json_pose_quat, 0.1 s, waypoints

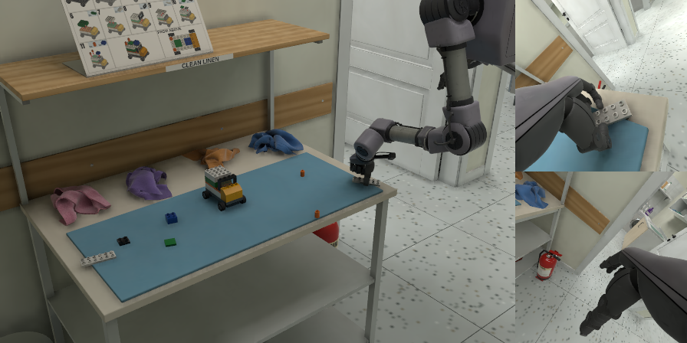R 330 -311 238, 0 0 -100, 100 0 0, 96, tips 15 -12 123, 26 105 124, 5 106 125, -16 106 122, -40 102 103. L 301 180 15, 2 -2 -100, -76 65 -3, 15, tips 15 -25 108, 23 -65 110, 5 -44 68, -11 -40 60, -27 -38 55. Base. Camera -891 1529 935, 72 -53 -44, -60 -80 -1
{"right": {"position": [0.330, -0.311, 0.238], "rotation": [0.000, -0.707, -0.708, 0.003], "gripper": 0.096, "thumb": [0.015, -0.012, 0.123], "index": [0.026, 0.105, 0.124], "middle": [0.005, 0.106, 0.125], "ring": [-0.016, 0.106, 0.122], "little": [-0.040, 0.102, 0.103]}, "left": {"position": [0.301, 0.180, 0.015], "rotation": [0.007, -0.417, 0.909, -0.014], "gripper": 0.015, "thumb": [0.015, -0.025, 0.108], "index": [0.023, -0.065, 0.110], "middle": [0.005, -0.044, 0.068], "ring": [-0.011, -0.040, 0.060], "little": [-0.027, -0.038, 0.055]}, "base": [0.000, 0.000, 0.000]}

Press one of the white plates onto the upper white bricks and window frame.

{"right": {"position": [0.330, -0.310, 0.237]}, "left": {"position": [0.322, 0.197, 0.055], "rotation": [-0.004, -0.355, 0.935, -0.014], "gripper": 0.000, "thumb": [0.016, -0.030, 0.106], "index": [0.023, -0.060, 0.108], "middle": [0.005, -0.044, 0.066], "ring": [-0.011, -0.041, 0.058], "little": [-0.027, -0.039, 0.053]}, "base": [0.000, 0.001, 0.000]}
